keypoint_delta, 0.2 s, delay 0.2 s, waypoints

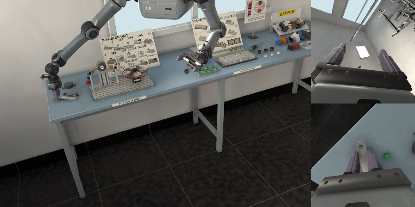R -780 1022 1756, -12 99 3, 16 -1 99, 23. L 99 672 1381, -46 -28 -84, 74 40 -54, 94. Base. Camera 1871, -5 55 84, 100 9 0

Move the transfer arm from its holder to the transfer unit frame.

R495473508503500521496500475 L500501500 B500501500
